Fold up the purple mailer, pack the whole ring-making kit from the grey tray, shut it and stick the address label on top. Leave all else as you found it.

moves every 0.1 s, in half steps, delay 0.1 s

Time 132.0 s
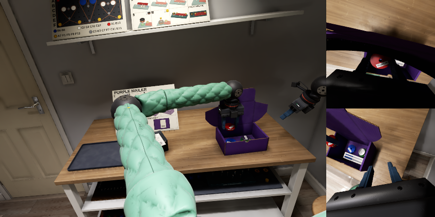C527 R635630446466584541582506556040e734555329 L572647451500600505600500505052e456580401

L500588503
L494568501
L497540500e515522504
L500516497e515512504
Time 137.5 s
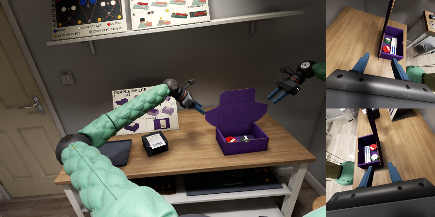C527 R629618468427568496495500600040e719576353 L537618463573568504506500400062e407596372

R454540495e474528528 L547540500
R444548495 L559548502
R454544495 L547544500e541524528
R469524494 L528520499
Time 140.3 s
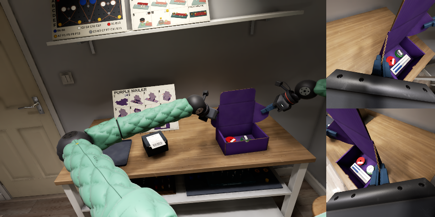C527 R615629461445568549566500575002e726557342 L552629457550567555574500433002e410595374

R490500487498536499500e480470517 L509498492499464502500
R488500489498536499500e488508519 L509498492499466502500
R490500490498536499500 L512498491499464502500
R489500492498538499500 L512498491499462502500
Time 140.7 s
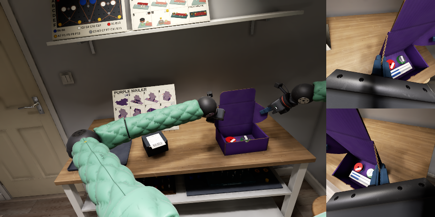C527 R613629459460568562584500554002e724555343 L554629456533567566589500455002e416597380

R488500493498538499500 L512500494499462502500
R486500492498540499500 L512500494497462500500
R486500492500540500500 L512498494497460500500
R485500494500540500500e462508547 L512498494499460502500
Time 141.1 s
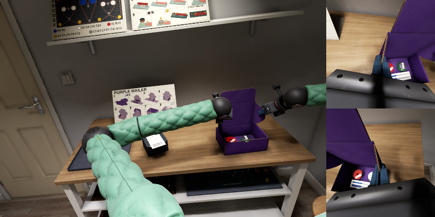C527 R611629458477568570595500531002e722558346 L556629455516568572598500479002e424599385

R485500496498538499500 L512498497497462500500
R485500496500538500500 L512500497500462500500e566504535
R491506488512526501500 L508504489513474500500
R496512479527512500500 L504510478527488500500
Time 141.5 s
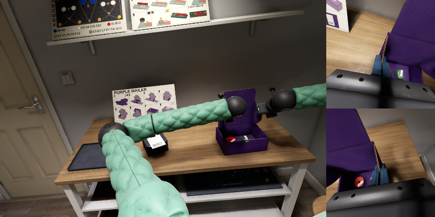C527 R608629457498565576600500503002e715559355 L559629454494565576600500508002e439600393

R499518472536502502500e514558498 L500516470536498502500
R500520470539500502500e515564496 L500518470539500502500
R500522473537500500500e511570498 L499520474539500502500
R501524476539500502500e508574499 L498522476539500502500
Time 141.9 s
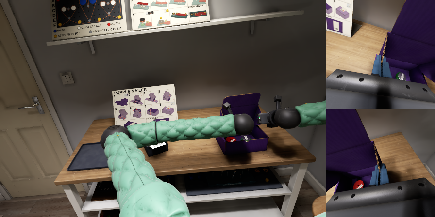C527 R608632452498545589600501502002e718568354 L560632449493545589600499508002e438603392

R500526477539500502500 L500524477540498503500
R500526480539500502500 L498524479539498502500e513532500
R500528480539500502500 L499526482539498502500e514530501
R499528482537500500500 L499526482539500502500e517530500
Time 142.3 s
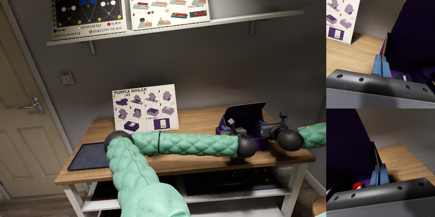C527 R608638448497513599600502503002e721586352 L560638445493513599600498508002e440611392

R500520487526502502500 L498518486527500500500
R499510492510500500500
hold
hold
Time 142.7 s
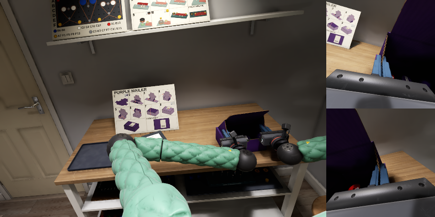C527 R608641446496501600600502504002e720592352 L560641443493501600600498507002e441613392

R498496499500500500500
R498496499
hold
hold
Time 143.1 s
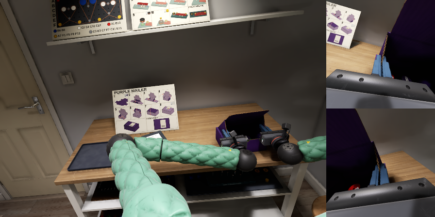C527 R608641446496501600600502504002e720592352 L560641443493502600600498507002e441613392

hold
hold
hold
hold
hold
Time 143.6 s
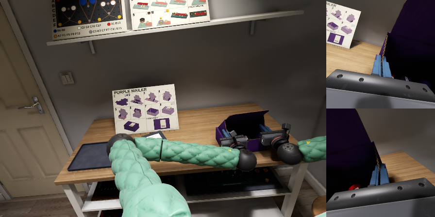C527 R608640446496501600600502504002e720592352 L560641443493501600600498507002e441613392

R498496499500500500540
R498496499500500500540
R498496499500500500540
R497498498500500500540
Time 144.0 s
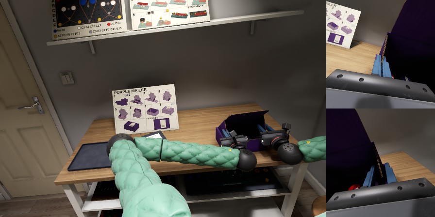C527 R608640446496501600600502504037e720592352 L560641443493501600600498507002e441613392

R497498498500500500532
hold
hold
hold
R506490479497498498500
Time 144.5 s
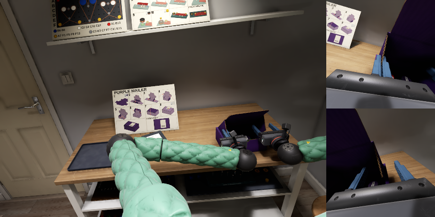C527 R608641446496501600600502504076e720592352 L560641443493501600600498507002e441613392

R522474441490494493500e537472458
R530458427483484482500e556442432
R523448452476474472500
R514446481468466466500e547426428
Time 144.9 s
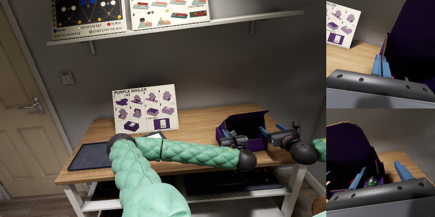C527 R613635436489510599599494512076e728586344 L560641443493501600600498507002e441613392

R508446496465464464500e540442433
R508450496466464465500e530454443
R506452495470466467500e516450462
R506454495471468468500e505444476
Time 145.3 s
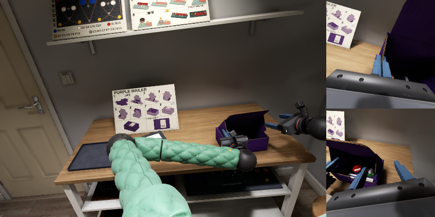C527 R615625435471538588588475539076e737573329 L560641443493502600600498507002e441613392

R502456497473470470500e496444492
R500462497472470471500e490446503
R494462498470468470500e478426516
R492464501470468467500e462408531
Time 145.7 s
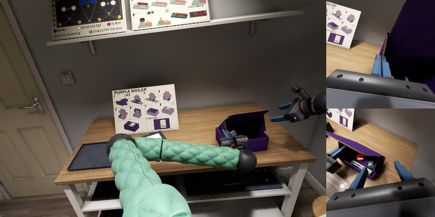C527 R616616434464564568568468566076e737557325 L560641443493502600600498507002e441613392

R485464504468468466500e448408546
R478466506466466465500
R467472510466464462500
R455474516466462462500
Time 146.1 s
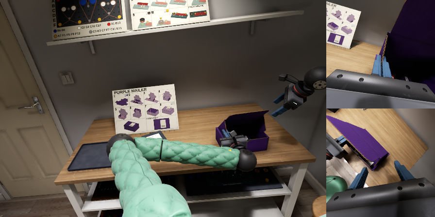C527 R612610436469585543541471586076e726540334 L560641443493501600600498507002e441613392

R443480520465462464500
R435486524465464464500
R428488529466464462500e366464615
R427488530466464462500e356470612
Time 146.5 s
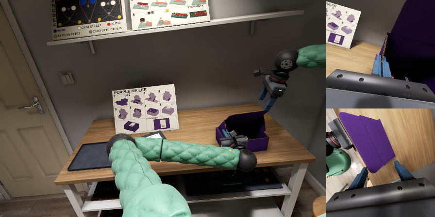C527 R602607441484597517513485598076e710532349 L560641443493501600600498507002e441613392

R438496523471470468500e374486591
R466526505486482482500e428512559
R494550488e480526527
R509556474e502530514
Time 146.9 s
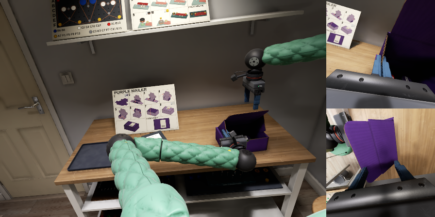C527 R591612444501600500494500600076e688529366 L560641443493501600600498507002e441613392

R506554472e503530512
R502556477e501532516
R500560487e497536520
R500558500e492538524
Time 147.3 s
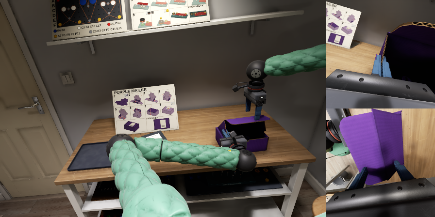C527 R592622440500600500494500600076e689531366 L560641443493501600600498507002e441614392

R500552510e489538524
R500546517e482536527
R498536519e481532526
R500520510
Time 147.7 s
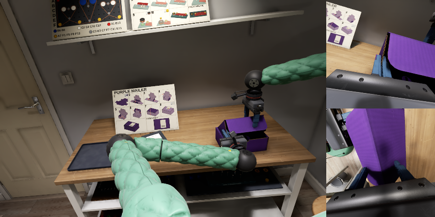C527 R592632443500600499494501600076e688537370 L560641443493501600600497507002e441613392

hold
hold
hold
L500498497500500500532
hold
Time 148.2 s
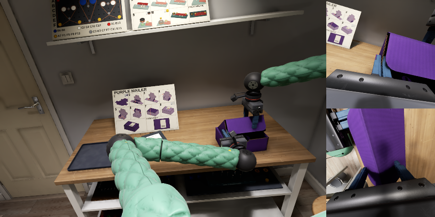C527 R592634443500600500494500600076e688538370 L560641443493501600600497507002e441613392

hold
hold
hold
hold
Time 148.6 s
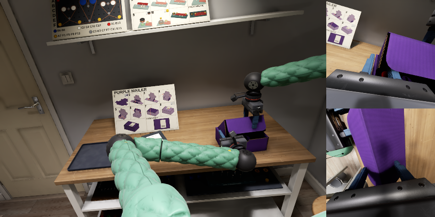C527 R592634443500600500494500600076e688538370 L560641443493501600600497507034e441613392

L500498487
L499496462
L497496438e504512498
L496496432e504510498
L496496445e504510498
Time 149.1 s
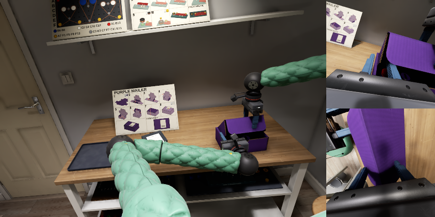C527 R592634443500600500494500600076e688538370 L559641435493501600600497507034e441615391

R500500500500500500500 L498496469
L500498490500498500500
hold
hold
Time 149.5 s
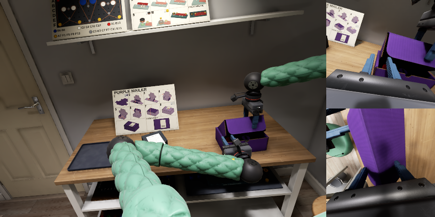C527 R592634444500600500494500600076e687538371 L559641429492502600600497508034e442616391

hold
L500496497
L498494496
hold
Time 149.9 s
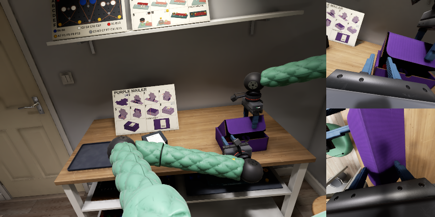C527 R592634444500600500494500600076e687538371 L559641429492502600600497508034e442616391

L498496496
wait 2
R500498497500500500490
R500498497500500500490
R500498497502500501490
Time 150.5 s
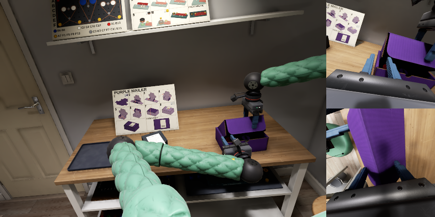C527 R592634444500600499494501600076e687538371 L559641429492502600600497508034e441616391

R500498497500500500490
R500498497500500500490
R500498497500500500490
hold
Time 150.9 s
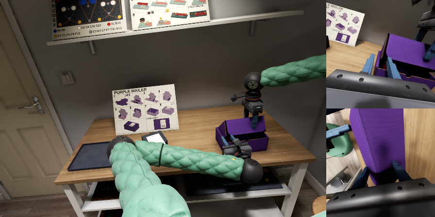C527 R592634444500600500494500600067e688538371 L559641429492502600600497508034e441616391

hold
hold
R500498497500500500473
hold
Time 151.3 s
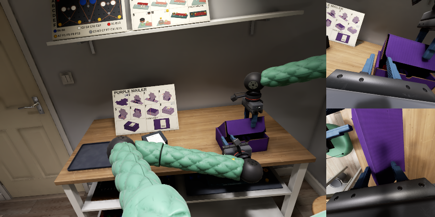C527 R592634444500600500494500600057e688538371 L559641429492502600600497508034e441616391

hold
hold
R501504496 L501498498
R501504496498500499500 L497498498
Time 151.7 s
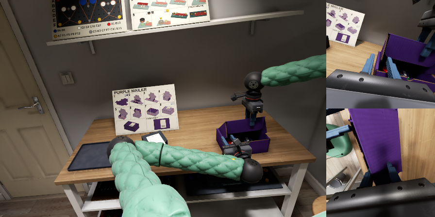C527 R592633444500600501494499600037e688538370 L559641429492501600600497508034e441616391

R500508493506500499496 L458488496499500502500e458484483
R501516488514500501500 L405474494499500504500e404464458
R501522486523500500500 L374472491494500521500e373442442
R500526483524500501500 L374484485487502538500e381436436
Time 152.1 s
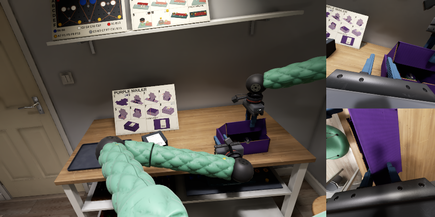C527 R592635442499599512495488599037e690536368 L543637428492503600600504508034e425609384

R501528486524500501500 L394494485482500551500e408434446
R502530487524500501500 L414502485480500557500e429442454
R504530488522500501500 L422504487480500560500e443444460
R504528491520498500500 L425506486481500558500e453448462
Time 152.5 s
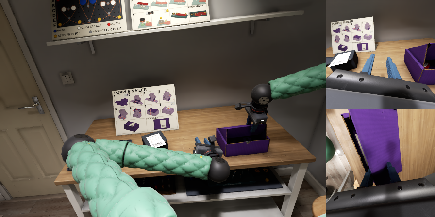C527 R592640440498594533495467594036e693535365 L522637425490513599590543504034e408596373

R502520494510498500500 L450502490487500540500
L481500496
R502508497
hold
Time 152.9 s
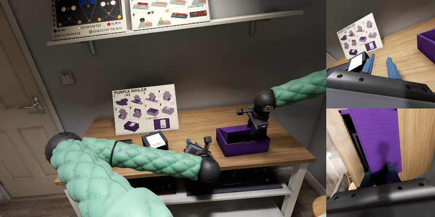C527 R592642439498592539495461592036e694536365 L516638424487517598581559500034e403591369

L502496497
hold
hold
L504496498
hold
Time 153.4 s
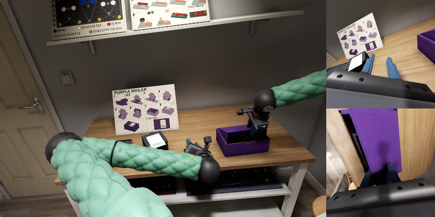C527 R592642439498592539495461592036e694536365 L516638424487517598581558501034e403591369

hold
hold
R501498498500500500500
hold
hold
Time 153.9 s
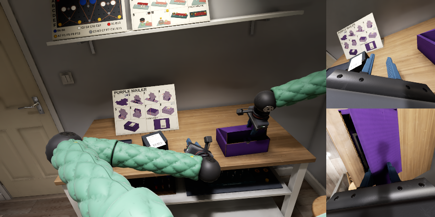C527 R592642439498592540495460592036e694536365 L516638424487517598581558501034e403591369

hold
R502496497500500500500
hold
R502498497
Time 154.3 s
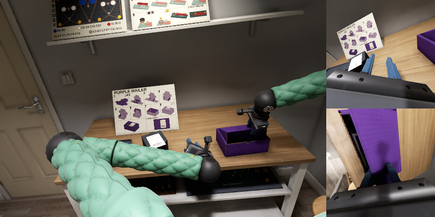C527 R592641439498591541496459591035e694535365 L516638424487517598581558501034e403591369

hold
R502498497500500500500
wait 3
R502498497500500500525 L502498497500500500512
hold
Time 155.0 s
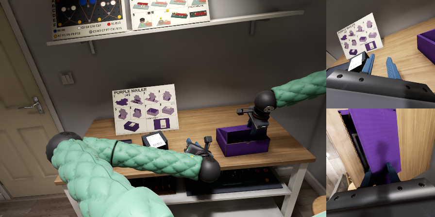C527 R592641439498591541496459591035e695535365 L516638424487517598581558501034e403591369

hold
hold
hold
R501506488486500499500 L478498493494500518500
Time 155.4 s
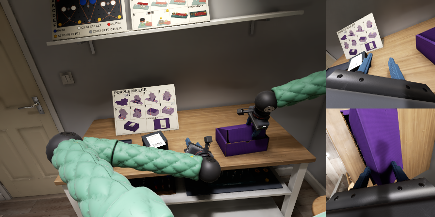C527 R592641439498591541496459591060e695535365 L516638423487517598581558501046e403591369

R502518474468498499500 L447502488486500542500
R500520473461498498500 L426502485482500554500e462460461
R502516481461500498500e478524526 L420504483481500558500e461454458
R501512488466500499500e477524528 L422502484481500558500e466460459
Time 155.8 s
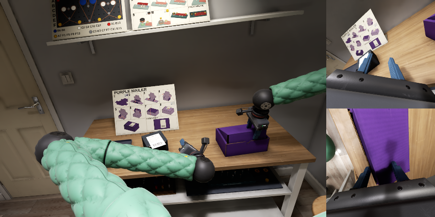C527 R592644436499597524494476597060e693537366 L506639422482521596565576495046e398586363

R502512491470500500500 L421502486480500560500e465476454
R503516492478500499500 L419512494481498558500e458502449
R502520494486500499500 L416520509480498557500e460512447
R502518497493500500500e488522516 L429532532486500542500e471526458
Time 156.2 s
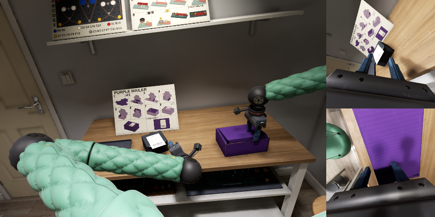C527 R592647434500600502494498600060e690541370 L487641420471525592522596481046e386582349

R502512497e489520514 L456538552494500521500
R502508497 L478532546
R504504498 L494512521500500500500
R503478500
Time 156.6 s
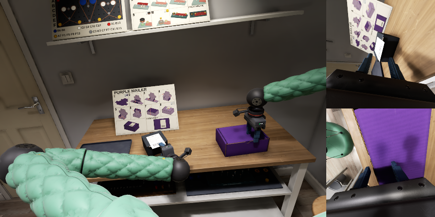C527 R592649434500600500494500600060e690542371 L478648428467525591508597476046e385584347

R504442505
R510430530e490484500
R520438563e480494510
R527454590e473512522
